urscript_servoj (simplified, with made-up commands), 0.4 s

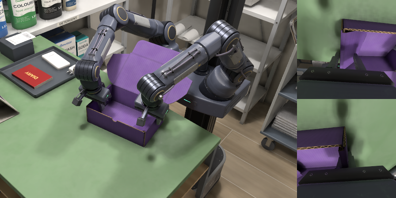R joints -3 62 23 50 -35 98 16, 565 -118 21, -32 -5 -95, 18 -98 0, 9. L joints -17 50 -12 61 3 92 22, 519 103 69, -37 -17 -92, 21 -97 9, 44. Torso joints 462. Base. Camera 1268 600 881, -64 -44 -63, -62 78 8
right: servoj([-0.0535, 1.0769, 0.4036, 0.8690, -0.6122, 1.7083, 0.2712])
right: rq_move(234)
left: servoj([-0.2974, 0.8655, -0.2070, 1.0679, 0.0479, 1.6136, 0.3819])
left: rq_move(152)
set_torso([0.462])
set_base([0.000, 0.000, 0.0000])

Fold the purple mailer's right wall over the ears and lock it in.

right: servoj([-0.0536, 1.0958, 0.4007, 0.8455, -0.6045, 1.7354, 0.2695])
right: rq_move(255)
left: servoj([-0.3071, 0.8818, -0.2158, 1.0606, 0.0298, 1.6199, 0.3868])
